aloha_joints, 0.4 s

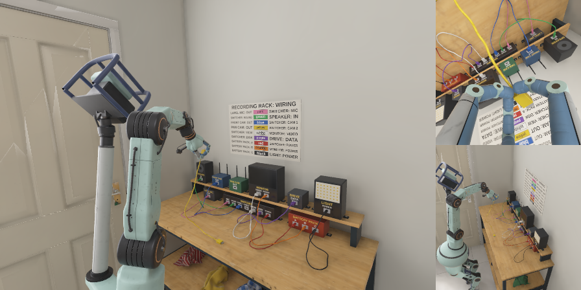R joints -36 -8 96 -26 51 10, 450 223 394, 60 11 -79, 64 53 56, 4, tips 0 1 132, 15 8 132, -11 6 132. Torso joints 233. Base. Camera -325 -626 628, 72 68 -15, 68 -73 -5
[-0.633, -0.139, 1.670, -0.449, 0.898, 0.177, 0.03, 0.000, 0.001, 0.132, 0.015, 0.008, 0.132, -0.011, 0.006, 0.132, 0.233, 0.000, 0.000, 0.000]

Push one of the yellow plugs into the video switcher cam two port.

[-0.526, 0.008, 1.673, -0.364, 0.840, 0.149, 0.00, 0.000, 0.003, 0.130, 0.011, 0.006, 0.129, -0.007, 0.004, 0.130, 0.233, 0.000, 0.000, 0.000]
